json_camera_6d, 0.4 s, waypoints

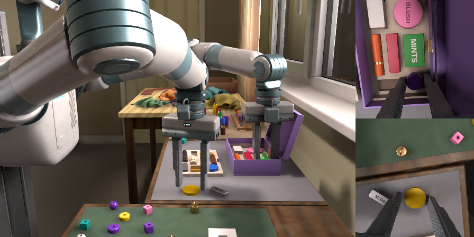R 33 156 776, 2 97 23, -94 -7 35, 52. L 245 119 890, 2 97 24, 100 -3 4, 36. Base. Camera 1091, -2 -97 -23
{"right": {"position": [0.033, 0.156, 0.776], "rotation": [-0.354, 0.225, -0.908, -0.935, -0.065, 0.348], "gripper": 0.052}, "left": {"position": [0.245, 0.119, 0.890], "rotation": [-0.043, -0.235, 0.971, 0.999, -0.033, 0.037], "gripper": 0.036}, "base": [0.000, 0.000, 0.000]}

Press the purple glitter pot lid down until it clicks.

{"right": {"position": [0.032, 0.159, 0.776], "rotation": [-0.354, 0.225, -0.908, -0.935, -0.065, 0.348], "gripper": 0.052}, "left": {"position": [0.244, 0.111, 0.888], "rotation": [-0.044, -0.237, 0.971, 0.999, -0.034, 0.037], "gripper": 0.036}, "base": [0.000, 0.000, 0.000]}
